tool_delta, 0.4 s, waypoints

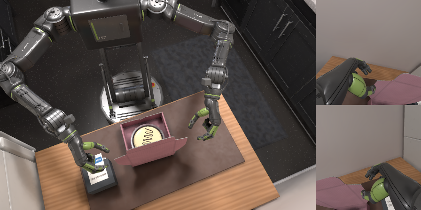R -210 883 183, 82 57 -4, -5 0 -100, 38, tips 15 20 124, 24 74 125, 6 74 125, -10 40 66, -21 39 59. L 128 882 283, -66 57 -49, -60 0 80, 39, tips 15 -20 124, 24 -74 125, 6 -74 125, -10 -40 66, -21 -39 60. Camera 1139, -2 91 41, 100 2 0

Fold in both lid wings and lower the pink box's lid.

R499501501499500501499t500501500i500499500m500499500r500500500l500500500 L501502503500500500499t500499500i500502500m500502500r500500500l500500500
